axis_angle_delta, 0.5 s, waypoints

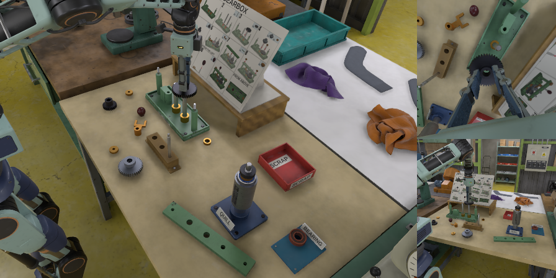R 609 -118 182, 0 0 -100, 78 62 0, 29. Base. Camera 65 -837 826, 48 52 -71, 76 -64 5

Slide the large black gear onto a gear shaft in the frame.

position: 0.0 0.0 -1.0; rotation: -0.53 -0.66 -0.53 0.3; gripper: 2.0
base: 0.0 0.0 0.0
